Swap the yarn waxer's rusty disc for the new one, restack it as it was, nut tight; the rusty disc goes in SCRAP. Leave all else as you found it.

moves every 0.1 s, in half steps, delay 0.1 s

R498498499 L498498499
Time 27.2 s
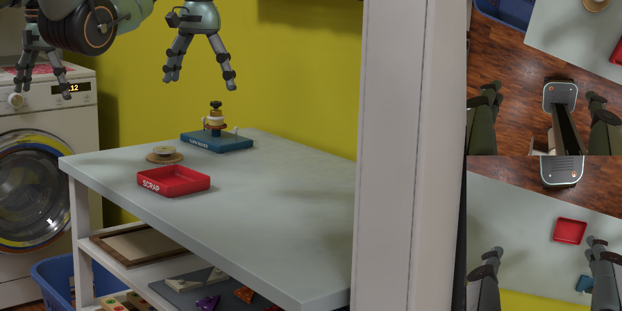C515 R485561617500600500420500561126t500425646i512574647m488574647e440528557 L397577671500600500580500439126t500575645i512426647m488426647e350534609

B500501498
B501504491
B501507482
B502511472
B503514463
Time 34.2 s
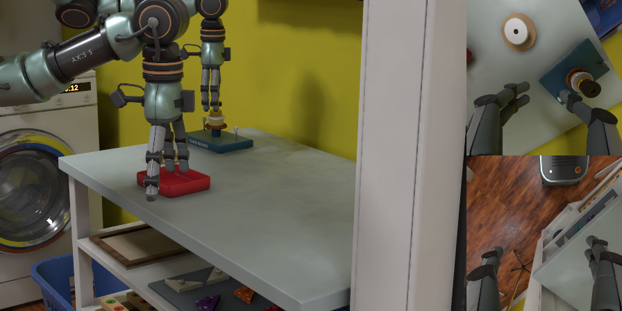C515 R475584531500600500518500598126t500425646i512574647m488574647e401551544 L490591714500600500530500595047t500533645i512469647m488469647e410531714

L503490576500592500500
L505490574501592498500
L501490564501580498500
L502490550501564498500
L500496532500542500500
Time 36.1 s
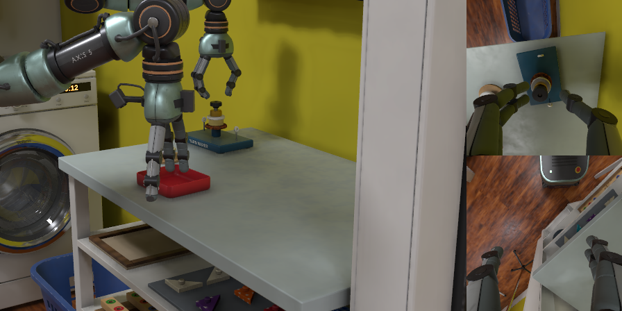C515 R475584531500600500518500598126t500425646i512574647m488574647e401551544 L491589734500600499591500542047t500533645i512469647m488469647e413524718

L496500488
L494502477
L494508477
L496512485
L496520492
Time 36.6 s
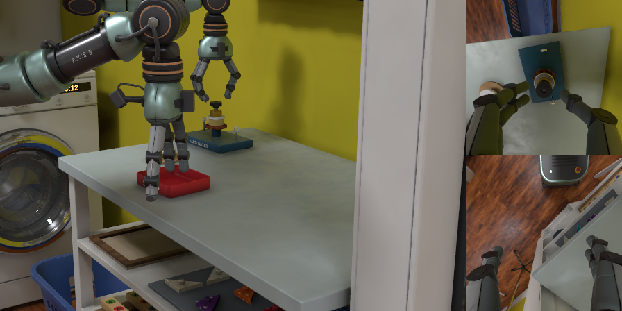C515 R475584531500600500518500598126t500425646i512574647m488574647e401551544 L490592730500600499591500541047t500533645i512469647m488469647e412526717

L497524498
L498516499
hold
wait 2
Lt500495500i500505500m500505500
hold
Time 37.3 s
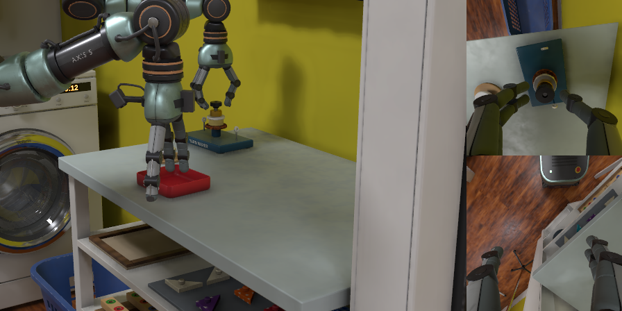C515 R475584531500600500518500598126t500425646i512574647m488574647e401551544 L490595730500600499591500541047t500533645i512469647m488469647e413528715

Lt500495500i500505500m500505500
Lt500495500i500505500m500505500
Lt500495500i500505500m500505500
Lt500495500i500505500m500505500
Lt500495500i500505500m500505500
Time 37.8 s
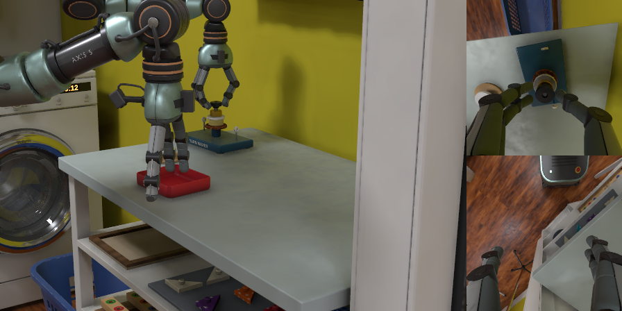C515 R475584531500600500518500598126t500425646i512574647m488574647e401551544 L490595730500600499591500541031t500525645i512477647m488477647e413528715

Lt500495500i500505500m500505500
Lt500501500i500505500m500505500
Lt500501500i500505500m500505500
Li500505500m500505500
Li500500499m500505500
